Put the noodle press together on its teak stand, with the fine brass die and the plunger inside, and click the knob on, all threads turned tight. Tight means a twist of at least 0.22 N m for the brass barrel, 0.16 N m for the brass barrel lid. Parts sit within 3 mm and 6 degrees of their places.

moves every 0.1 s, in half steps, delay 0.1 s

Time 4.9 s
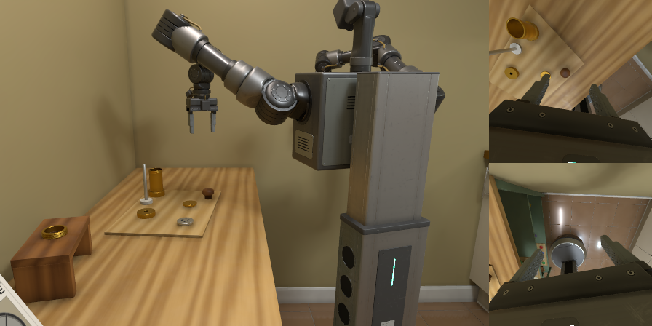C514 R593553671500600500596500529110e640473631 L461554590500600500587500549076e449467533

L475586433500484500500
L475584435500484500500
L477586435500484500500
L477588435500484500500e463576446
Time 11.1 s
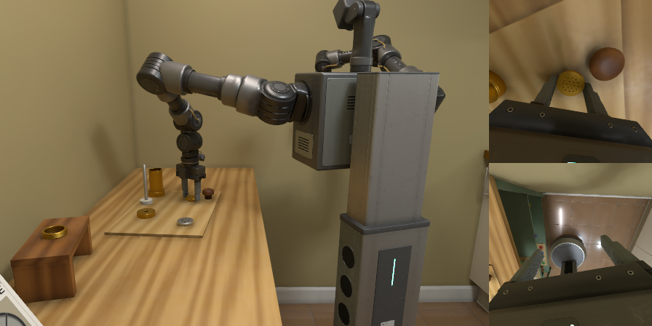C514 R593553670500600500596500529110e640473631 L453612571500600500582500442051e436497533

L496472491e509462494
L486462468502492500500e497472452
L472460440500480502500e484486407
L464464419500472500500e483500381
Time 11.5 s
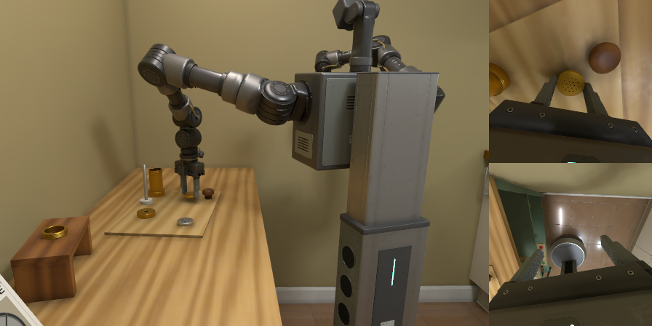C514 R593554671500600500596500529110e640473631 L451608568500600500583500444051e437491530

L459468412500470500500e491502376
L458470408500470500500e506478393
L458470406498470500500e520454415
L457470402498470500500e529442425
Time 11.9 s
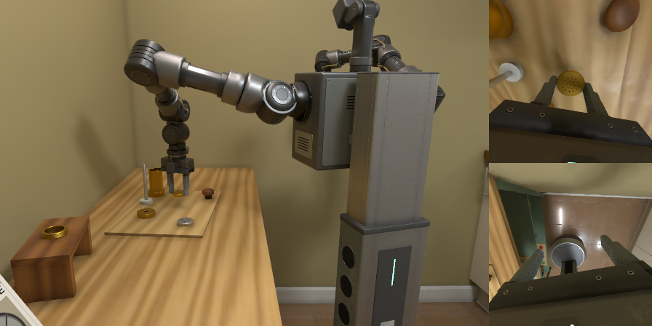C514 R592553670500600500596500529110e640473631 L443601550500600501592500462051e435489505

L455472403498468500500e532442433
L455472401498468500500e536444442
L452474399498470500500e537448448
L454474399500470500500e538454452
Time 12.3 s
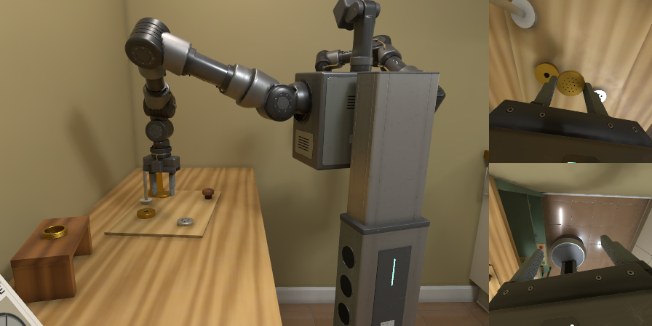C514 R593553671500600500596500529110e640473631 L434595530500600500599500484051e442478491

L454474399500470500500e536460456
L457476400498470500500
L455476401498470502500
L455478403498468502500
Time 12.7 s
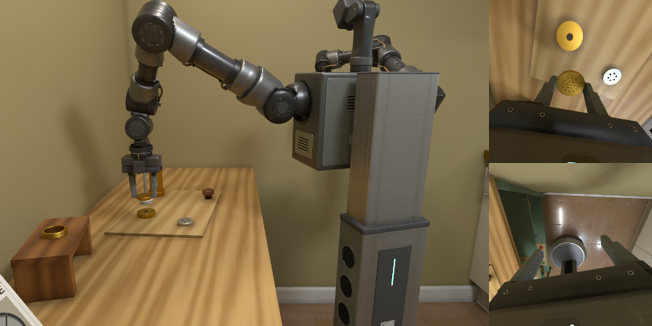C514 R593553670500600500596500529110e640473631 L425590509500600500600499505051e449469482

L453478403500468500500
L455478403500470500500
L455478403498470500500
L455478403498470500500
